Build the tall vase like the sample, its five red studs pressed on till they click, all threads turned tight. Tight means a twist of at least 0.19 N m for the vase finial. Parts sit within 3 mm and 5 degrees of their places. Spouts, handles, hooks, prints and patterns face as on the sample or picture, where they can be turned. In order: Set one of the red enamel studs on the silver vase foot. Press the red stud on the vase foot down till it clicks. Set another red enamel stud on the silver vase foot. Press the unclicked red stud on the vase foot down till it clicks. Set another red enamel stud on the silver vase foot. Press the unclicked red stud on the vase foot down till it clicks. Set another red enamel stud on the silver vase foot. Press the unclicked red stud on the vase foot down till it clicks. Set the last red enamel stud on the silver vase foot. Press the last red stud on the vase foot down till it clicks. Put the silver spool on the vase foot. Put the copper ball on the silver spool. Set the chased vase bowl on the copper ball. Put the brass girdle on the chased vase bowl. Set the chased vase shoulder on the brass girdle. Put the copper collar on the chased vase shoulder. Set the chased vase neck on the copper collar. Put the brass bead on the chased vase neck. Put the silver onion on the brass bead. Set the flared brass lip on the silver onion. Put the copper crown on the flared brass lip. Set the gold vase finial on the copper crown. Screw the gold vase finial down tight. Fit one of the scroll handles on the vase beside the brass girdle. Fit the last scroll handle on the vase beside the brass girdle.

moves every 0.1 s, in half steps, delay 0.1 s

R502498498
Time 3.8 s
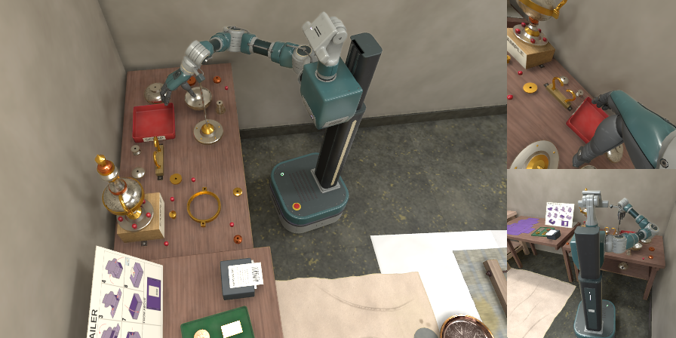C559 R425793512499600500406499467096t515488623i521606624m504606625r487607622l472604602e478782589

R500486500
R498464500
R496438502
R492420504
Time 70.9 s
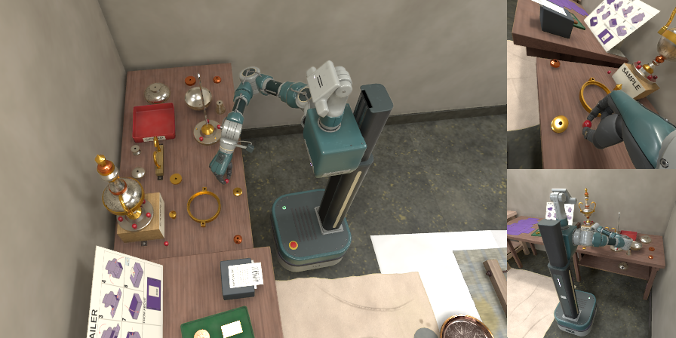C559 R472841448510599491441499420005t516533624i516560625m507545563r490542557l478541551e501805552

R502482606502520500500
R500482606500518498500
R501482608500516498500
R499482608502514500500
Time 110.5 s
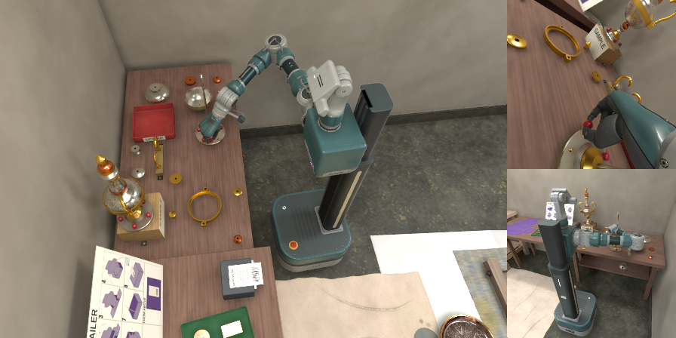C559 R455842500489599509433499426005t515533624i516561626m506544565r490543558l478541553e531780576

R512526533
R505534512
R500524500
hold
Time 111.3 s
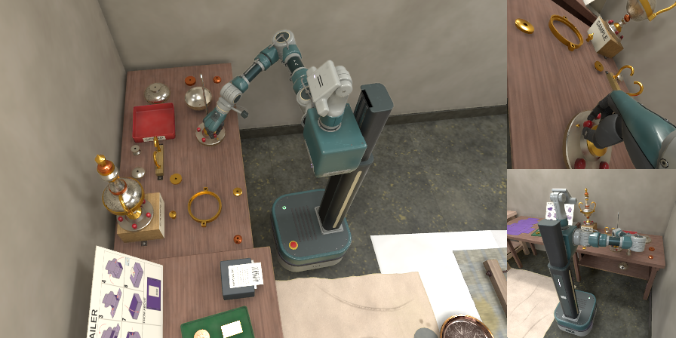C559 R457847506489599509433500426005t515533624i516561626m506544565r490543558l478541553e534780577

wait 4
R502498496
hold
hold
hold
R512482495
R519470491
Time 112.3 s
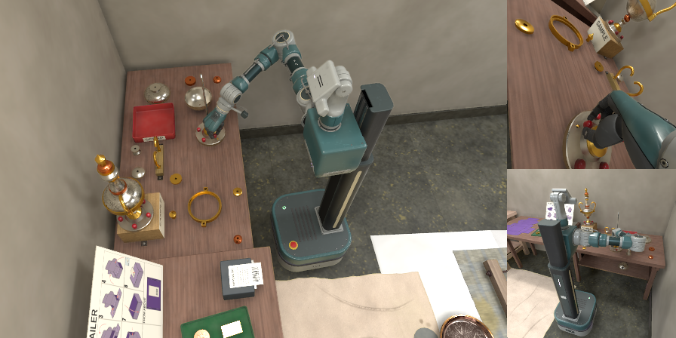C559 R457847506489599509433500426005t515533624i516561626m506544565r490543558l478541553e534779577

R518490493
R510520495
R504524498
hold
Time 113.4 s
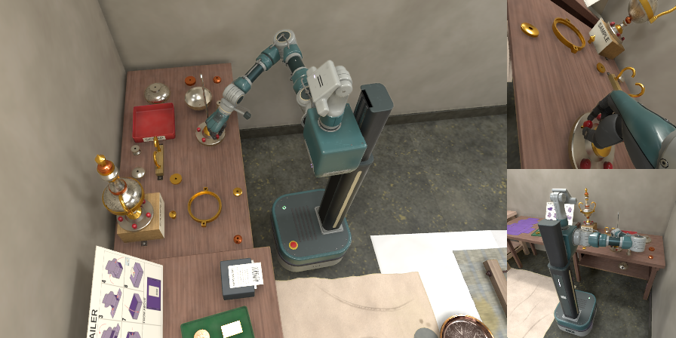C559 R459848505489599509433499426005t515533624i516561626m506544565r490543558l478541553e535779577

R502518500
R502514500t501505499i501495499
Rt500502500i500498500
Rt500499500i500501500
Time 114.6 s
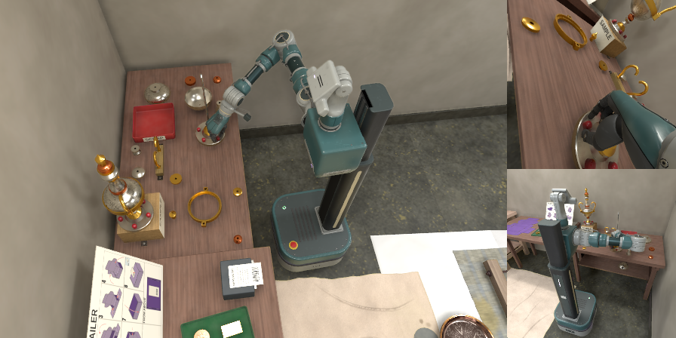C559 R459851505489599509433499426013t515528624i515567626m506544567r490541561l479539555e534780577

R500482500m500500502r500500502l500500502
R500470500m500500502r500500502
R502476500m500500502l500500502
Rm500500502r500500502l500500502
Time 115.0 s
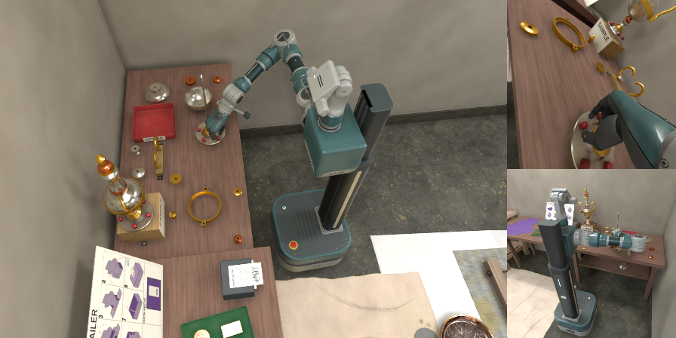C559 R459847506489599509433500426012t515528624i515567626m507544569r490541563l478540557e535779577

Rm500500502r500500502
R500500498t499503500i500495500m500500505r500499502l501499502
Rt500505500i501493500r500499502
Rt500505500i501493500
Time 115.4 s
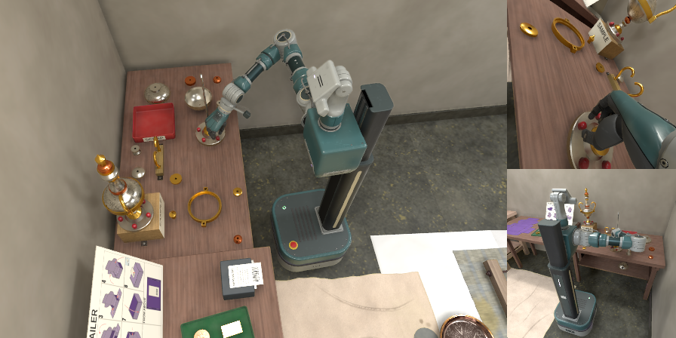C559 R459847506489599509433500426008t515530625i515563626m507543574r490540566l479539560e535779577

Rt500505500i501493500
Rt500505500i501493500
Rt500505500i501493500
Rt500505500i501493499
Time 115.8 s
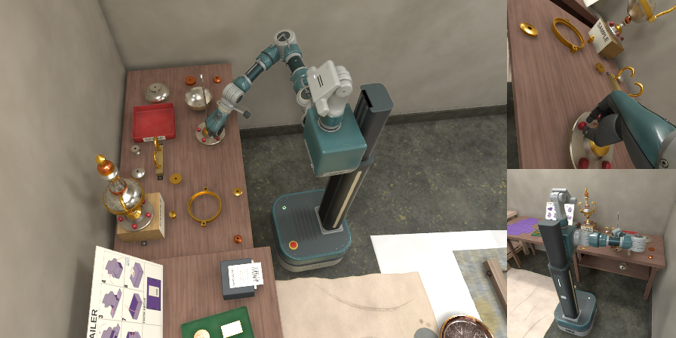C559 R459847506489599509433500426000t515536625i516555626m507544575r490540566l479539560e535779577

Rt499505500
Rt500505500
Rt500503499i500497499
Rt501507497i501492497m500500498r500500498l500501499
Rt501505498i501494498m500500497r500500497l500500498
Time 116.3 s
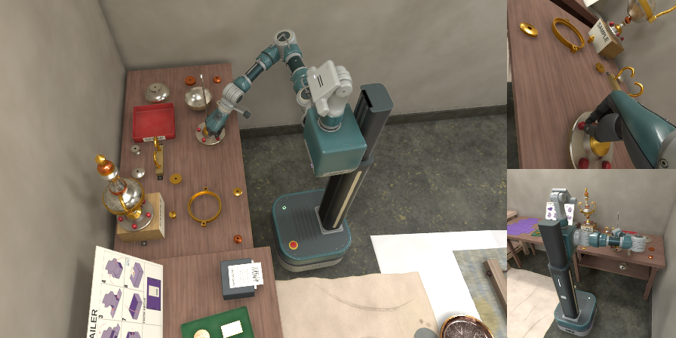C559 R459847506489599509433500426000t515540625i517551625m507544574r490540566l479539560e535779577

Rm500500497r500500497l500500497
R502500500m500500497r500500497l500500497
R502508500t500505499m500500497r500501498
R500518502m500500497r500501498l500501498
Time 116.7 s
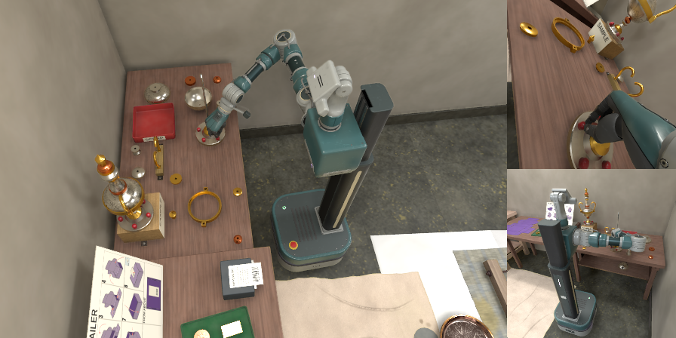C559 R459848506489599509433499426000t515540624i517551625m507544570r490540562l479539556e535779577

R500522502
R500528502t501507497i501492497
R500536504t501508497i501491497
R500544506
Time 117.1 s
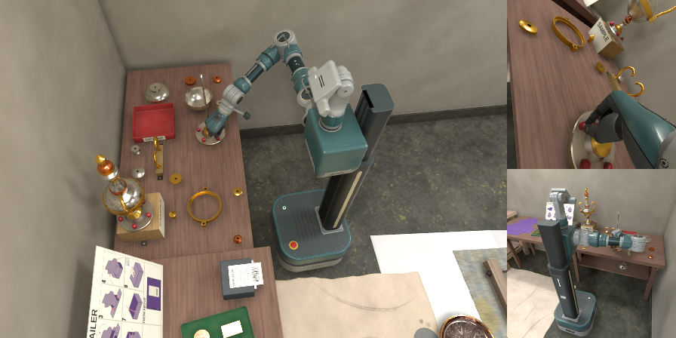C559 R458849506488599508433498426000t514538625i517550625m507544568r490541561l478540555e535779577

R498544508
hold
hold
hold
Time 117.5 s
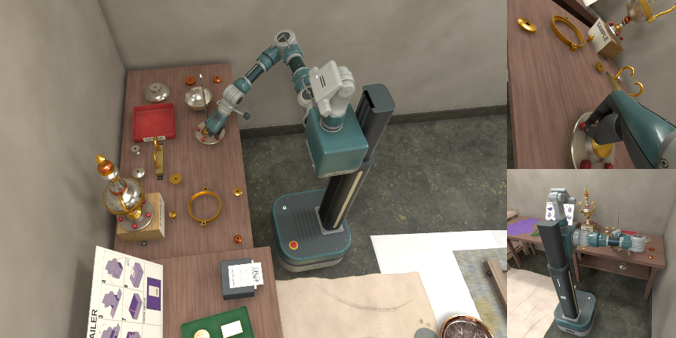C559 R458849506487599508433497426000t514538624i517548625m507544568r490541561l478540555e534780577

hold
Rt502512497i502492497m500500499r500501499
Rt502513496i502491496l500500499
hold
Rt501510497i500493497
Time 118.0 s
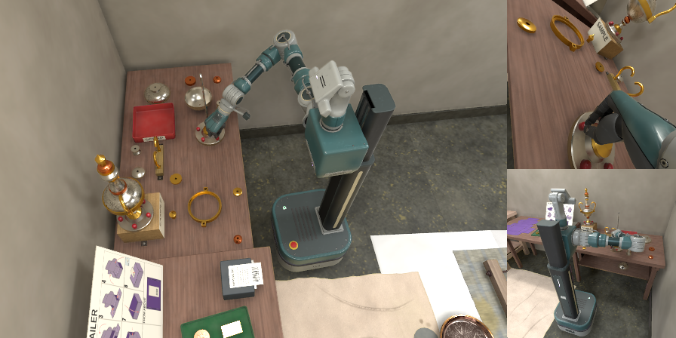C559 R458849506487599508433497426000t515538625i518549625m507544568r490542560l478540555e534780577

hold
R504540506
R504522506
R504498506
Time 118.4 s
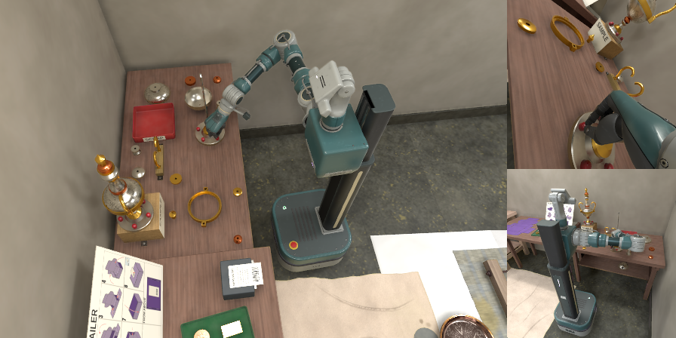C559 R458849506487599508433498426000t514538624i517549625m507544567r490542560l478540554e534780577

R508464507m500500501r500500501l501500501
R519432509
R541422516t501509497i501492497
R560430524t502510497i502491497m500500499r499500499l500500499
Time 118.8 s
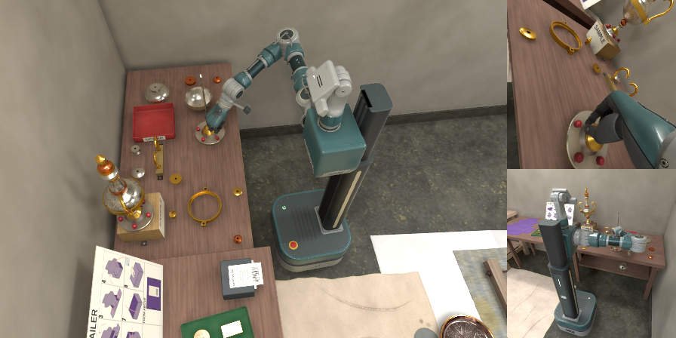C559 R460840508489599509433499426000t514540624i517550625m507544568r490542561l479540555e538778578

R570440532t502511496i502490496l500501499e593474510
R568448532t502512496i502488495m500501498r500500498l500501498e594480504
R554460525t502513496i502487495m500501498r500501498
R537472516500500500500t502514495i502487494m500501498r500501498
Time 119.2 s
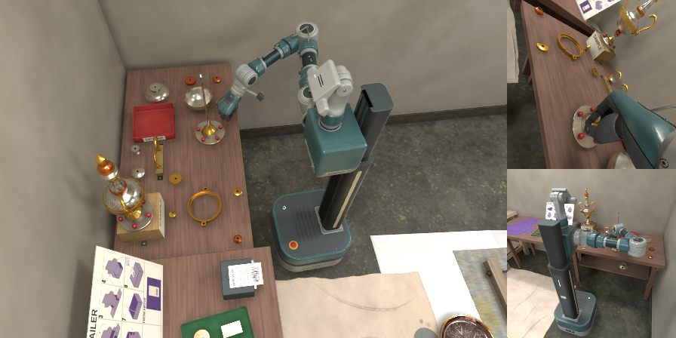C559 R475827516489599509433499426000t514540624i517550625m507544566r490542559l478541553e560771580

R520486507t502506498i501494498m500500497r500501497l500501498
Rt501503499i500497499m500500499r500500499l500500499
R500500498i501497499m500499501r500499501l500500501
Rm500499503r500499502l501499502
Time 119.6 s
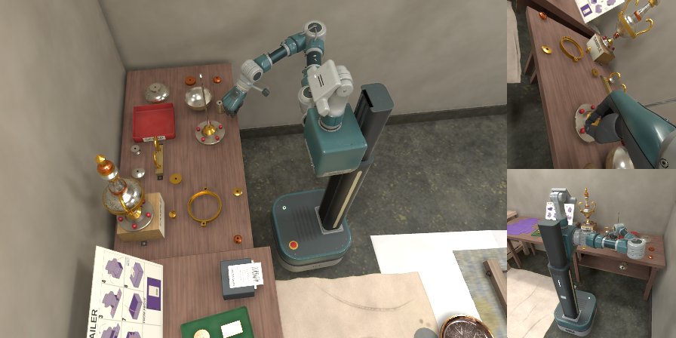C559 R478825517489599509433499426000t514540624i517551625m507544565r490542558l478541552e564770579

Rr500499502
Rt501503499m500500502l501499501
Rr500500501l500500501 B503497500
Ri501497499 B511489499
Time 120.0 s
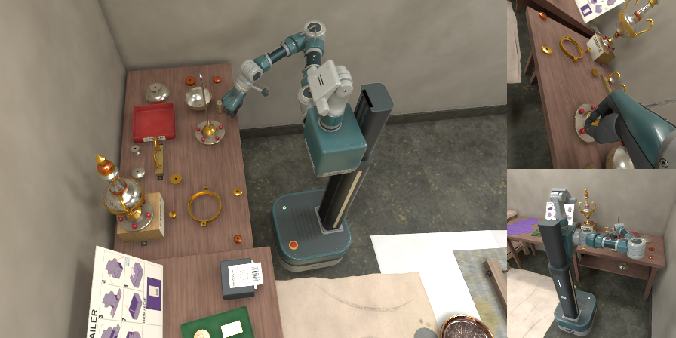C559 R478825517489599509433499426000t514540624i517551625m507544567r490541559l479540554e564770579

B522478498
B532468498
Ri500497499 B538462498
B539461498
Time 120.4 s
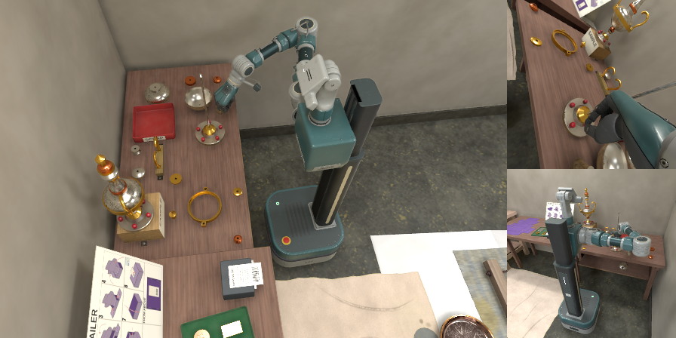C559 R464825527489599509433499426000t514540624i518551625m507544568r490542560l478540555e550770589

B535465498
B527473498
B516484498
hold
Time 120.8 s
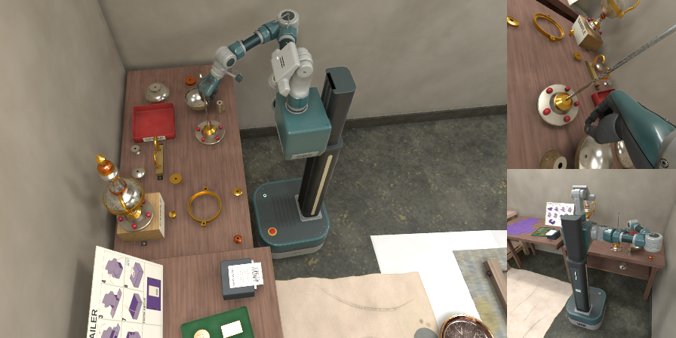C559 R449825538489599509432499427000t514540624i518551625m507544568r490542560l478540555e537770599

hold
hold
hold
hold
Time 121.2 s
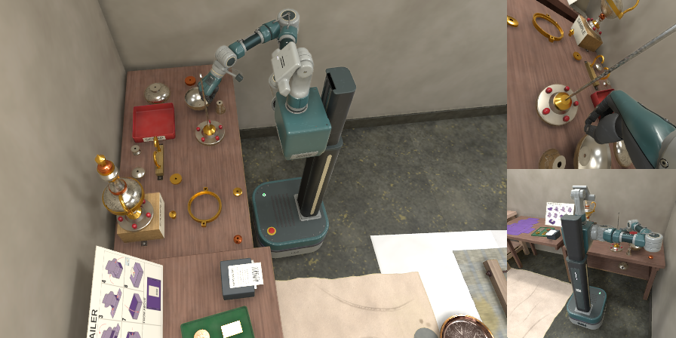C559 R451825537489599509432499427000t514540624i518551625m507544568r490542560l478540555e537770599

hold
hold
hold
R480502497498502498500
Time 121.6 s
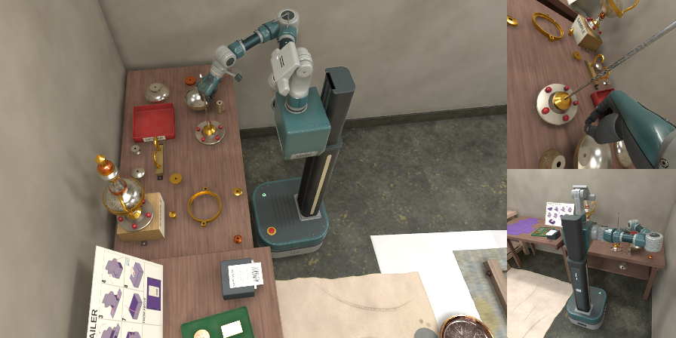C559 R450825537489599509432499427000t514540624i518551625m507544568r490542560l478540555e537770599

R454506497494504494500t501498499i500503500m500500502r500500501l501500501
R424512495489508491500t500485501i498517502m500500504r500499503l500500502
R407516492487510489500t500475500i498528501m500500506r500498504l500500503
R399518486485510489500t500476500i498526500
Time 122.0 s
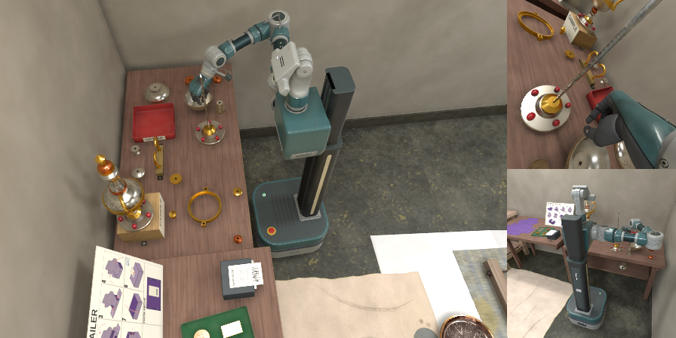C559 R436827536496600502428499430012t514528625i516565627m507544571r490540563l478540556e521774599

R399516480485510491500r500500502
R402516470487510491500t500494500r500500502l500500501
R405516460489510491500i500501499
R413516447490508493500
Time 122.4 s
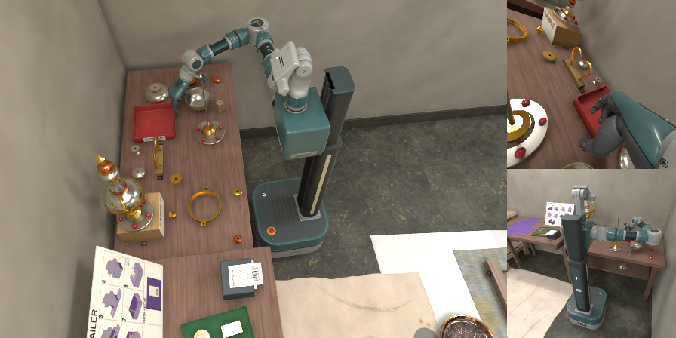C559 R415831530504600493423498436035t514513624i515581626m507544574r490540565l478540558e499780594

R418514437492506493500t501501500i500499500l501499502e407524456
R422514433492506493500e413518451
R422514433492508493500l500499501e412516443
R420516437487510491500t500501500
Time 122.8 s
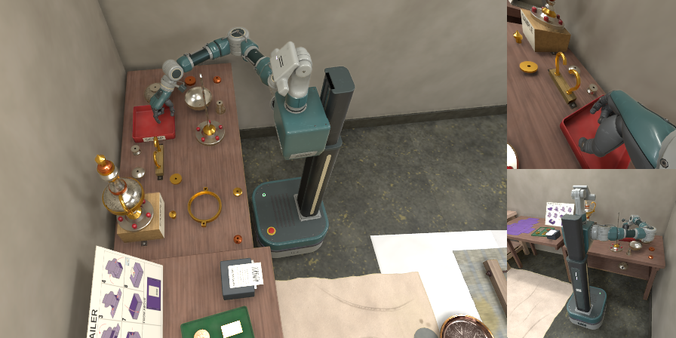C559 R397835516510598485420499440034t515513624i515580626m507544574r490540566l479539560e480785583

R418516441485512489500
R415516445483514489500l501500500
R413516449481516489500
R415518457479516489500
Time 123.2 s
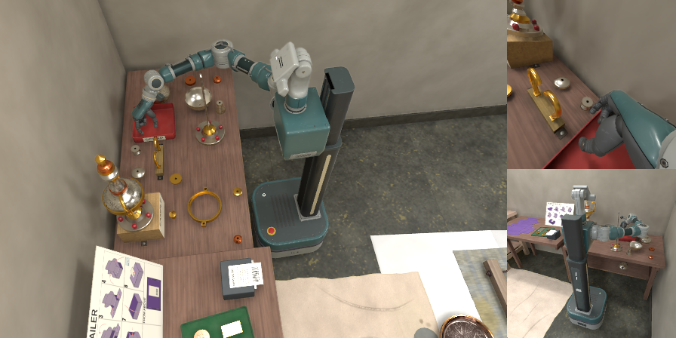C559 R378838504517594472415500448033t515514624i515580626m507544574r490540566l479539560e464790568

R422516463479516489500
R438512472484514493500
R459508480488510497500
R479502491494506498500
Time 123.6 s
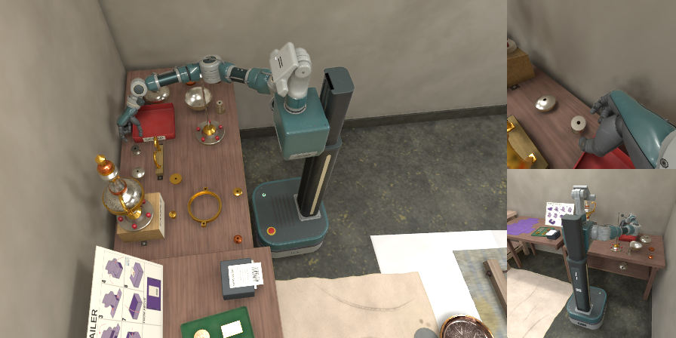C559 R365841497521589460411500455033t515514624i515580626m507544574r490540566l479539560e456794555

hold
R502498500
hold
hold
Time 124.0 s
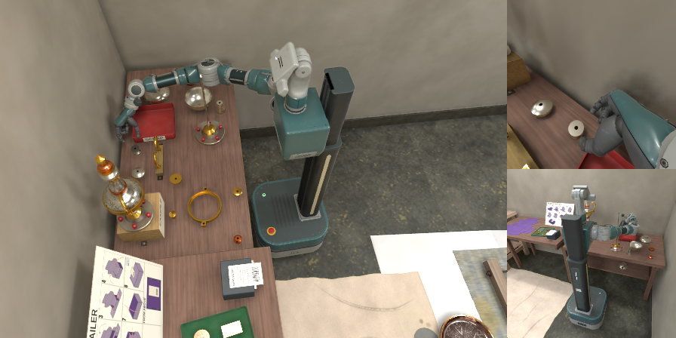C559 R364841497520588458410500457033t515514624i515580626m507544574r490540566l479539560e454795551

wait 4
R504498500
R506498500
hold
hold
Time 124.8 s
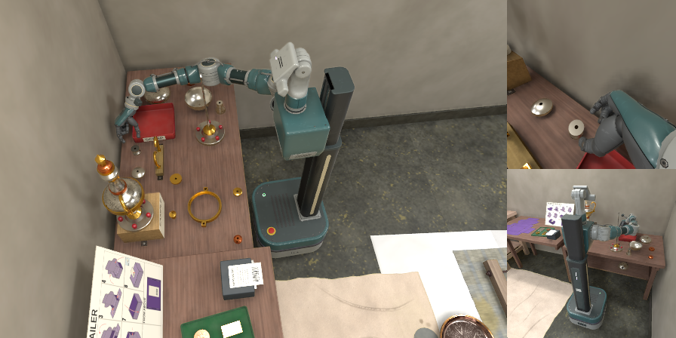C559 R364841497520588458410500457033t515514624i515580626m507544574r490540566l479539560e455795552

hold
R507520488e500506494
R513542477e502516492
R517550475e502522492
R515542479
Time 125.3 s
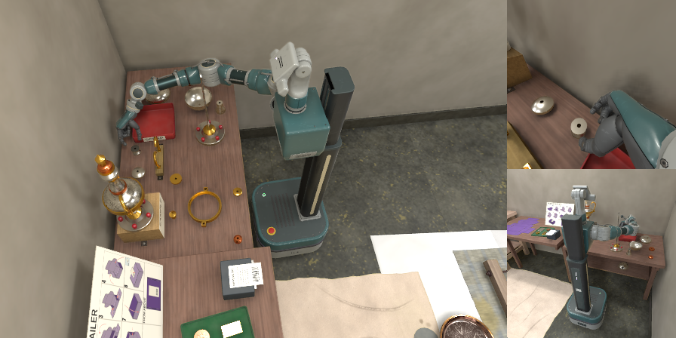C559 R365846495520588458410500457033t515514624i515580626m507544574r490540566l479539560e455796551

R513534483
R509524485
R507516490
R506510496500498500500r500501501
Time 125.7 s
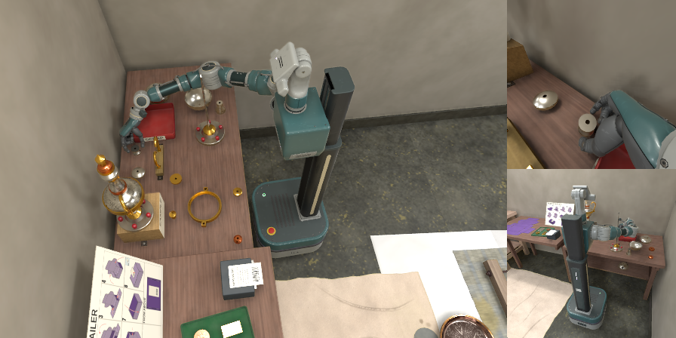C559 R367853491520589458410499457033t515514624i515580626m507544574r490540565l479539559e455800551

Rl500500501
Rt500505500i500495500
hold
R506506498i500495500
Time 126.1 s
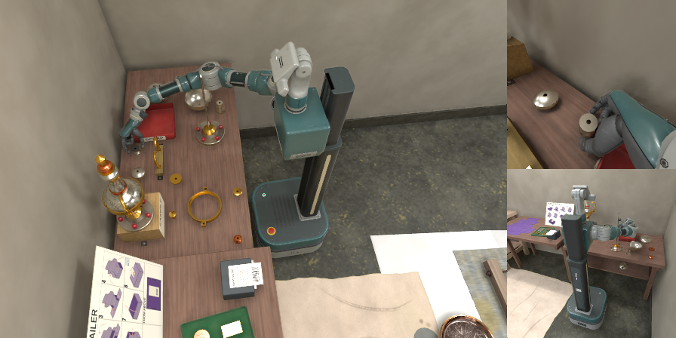C559 R367853491520589458410499456030t515516624i515577626m507544574r490540566l479539558e455800550

Rt500504500i500494500
Rt500504500i500494500
Rt500504500i500493500
Rt500504500i500493500
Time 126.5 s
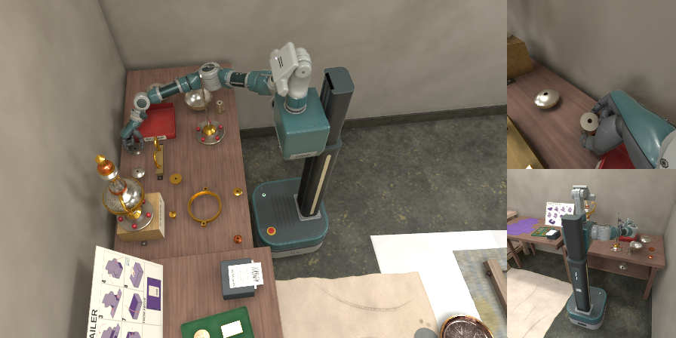C559 R367854491520589458410500456021t515521624i515570626m507544574r490541566l479539559e455800550

Rt500504500i500493500
Rt500504500i500493500
Rt499500500i500497499
Rt500506499i501492498r500500499l500500499
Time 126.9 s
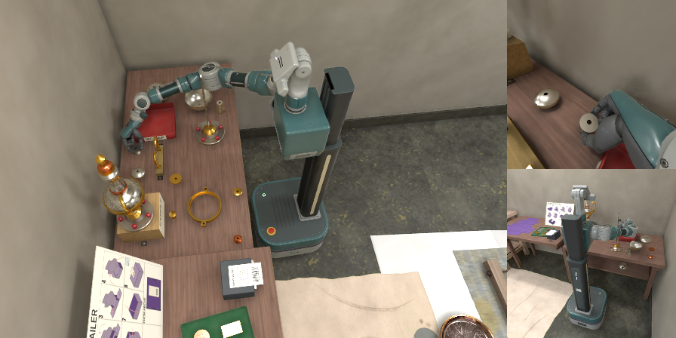C559 R367854491520588458410500456016t515524625i515564626m507544574r490541566l479539560e456800550

Rt501512497i502489496m500500497r500500497l500500497
hold
Rt501512498i501489497m500500497r500500497
Rt501511498i501489497m500500497r500500497l501501498
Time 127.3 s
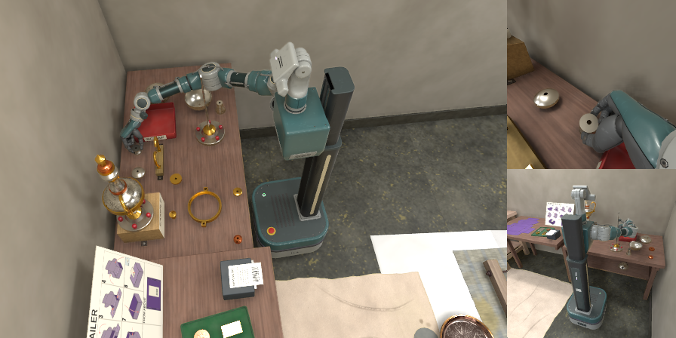C559 R367854491520588458410500456013t515525624i516562625m507544572r490541564l479539557e456800550

Rm500500497l501501498
Ri502488497m500500497r500500497l501501498
R502484500m500500497l500500498
R504458500m500500497r499500497l500500498
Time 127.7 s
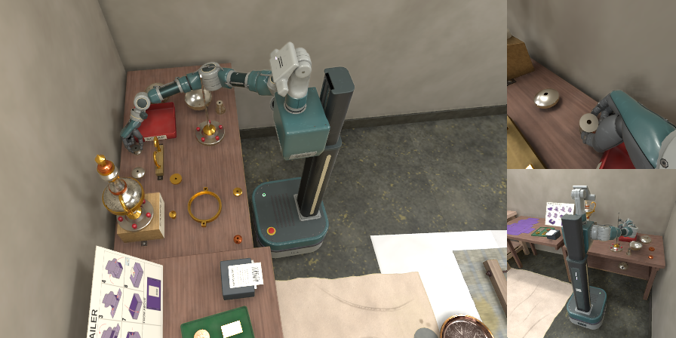C559 R367854491521588458410500456013t515526624i515563625m507544568r491541561l479540555e456800550

R512430503t500509498i501491497m500500497l500500498
R527414512t501507499i501493498m500500497r500501497l500501498
R544408523500498500500t501509498i501491497r500501498e521458557
R558410531500496500500t501510498i502489497m500501498l500501499e534456566
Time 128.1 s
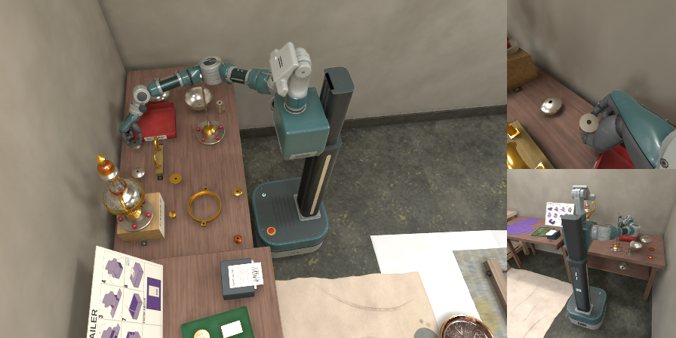C559 R370842492520588458410500456013t515525624i515563625m507544565r490541558l479541553e457795556

R566412534500496500500t501512497i502488496r500501499
R568414534500496500500t501514497i502487496l500500499
R568412534500496500500t501515496i502486495r500501499
R570414536500494498500t501516496i502485495r499501499
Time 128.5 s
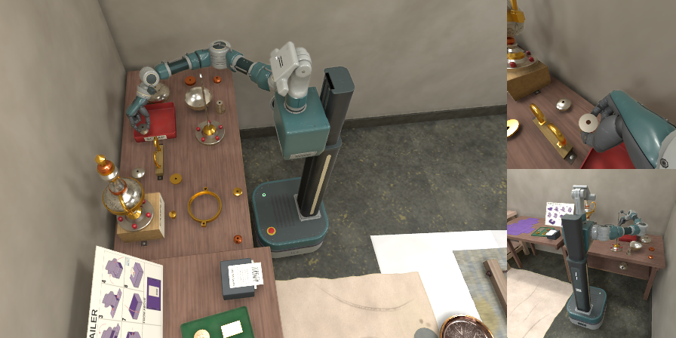C559 R382823500520589459411499454013t515526624i515562625m507545563r490542557l478542551e466786571

R570414538500492498500
R570416538500492498500t501515496
R572418536500494498500
R574418534500494500500
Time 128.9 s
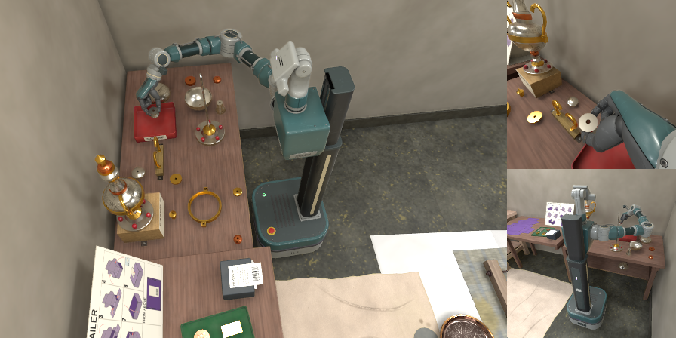C559 R397806508523589460413500450013t515526624i515562625m507545563r490543556l478541551e477780581

R574418534
R574416532
R576416529e550476525
R578416527
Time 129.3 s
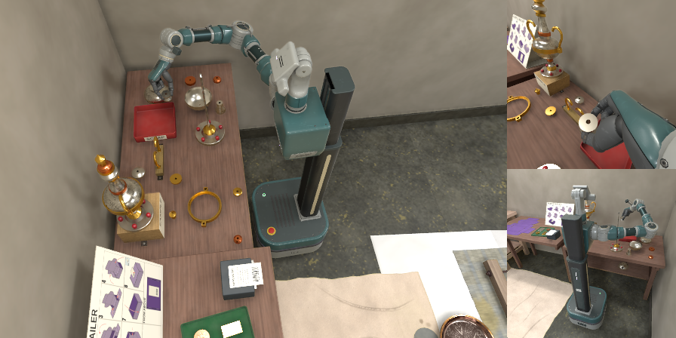C559 R413789516523589460414499449012t515526624i515562625m507545563r490543556l478541551e487776589

R578414527498502498500
R578416525500504498500
R576416523500504500500
R576418523500504500500
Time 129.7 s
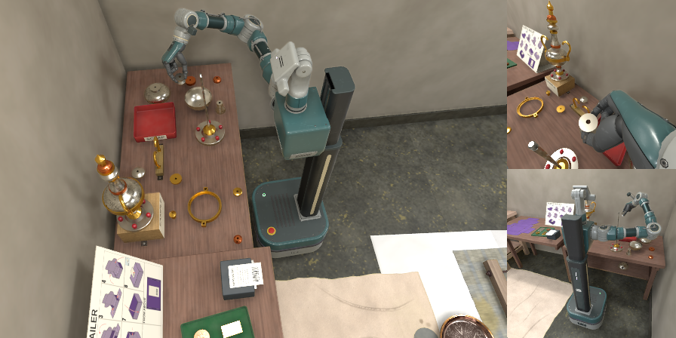C559 R429771522523589460413500450012t515526624i515562625m507545563r490543556l478541551e497772593

R567428520500504498500
R553444515
R533464508500500500500
R516482503500500500500
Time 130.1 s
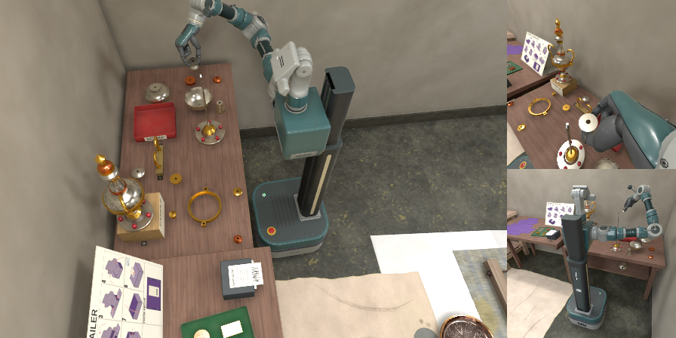C559 R443756527522589459412500453012t515526624i515562625m507545563r490543556l478541551e501770595

hold
hold
hold
hold
R502500498
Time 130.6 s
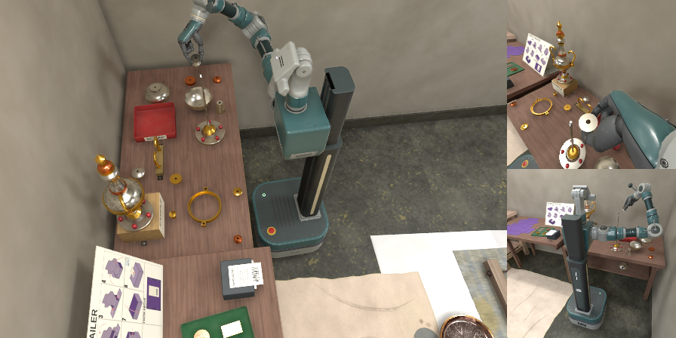C559 R444755527522589459412500453012t515526624i515562625m507545563r490543556l478541551e501770595

hold
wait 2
R509500483496500498500
R514504469492500496500
R520506461488500495500
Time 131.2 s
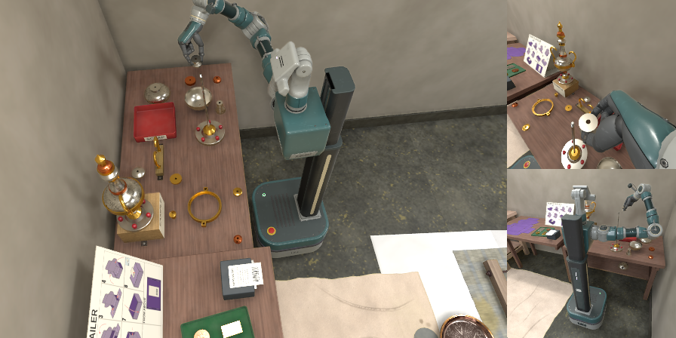C559 R445755524523587456412500453012t515526624i515562625m507545563r490543556l478541551e502771595

R520508459488500495500
R516510469490502495500
R511512481
R506512492
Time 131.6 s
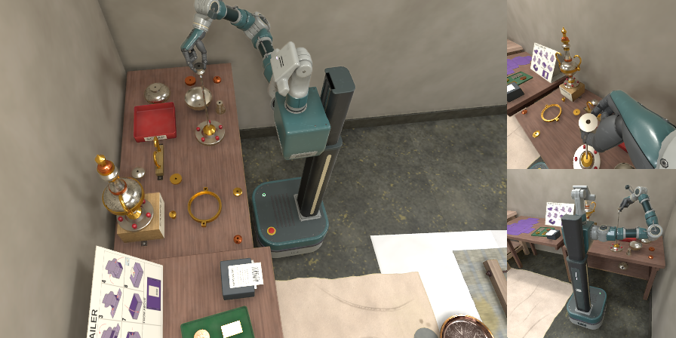C559 R448757518525583450411499454012t515526624i515562625m507545563r490543556l478541551e504772596

R504512494
R502508498
hold
hold
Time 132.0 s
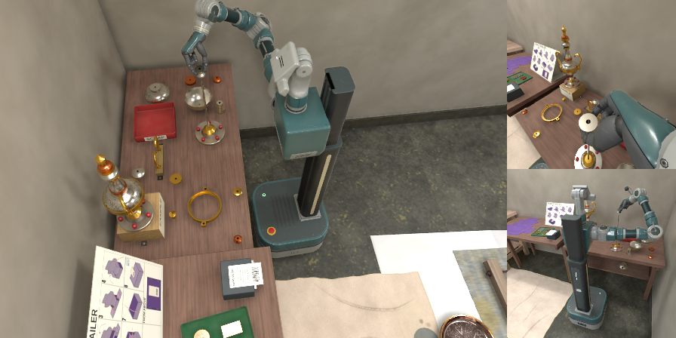C559 R448759517525583450411500454012t515526624i515562625m507545563r490543556l478541551e505772596

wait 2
R504524500
R504550500
R504574500
R504586500
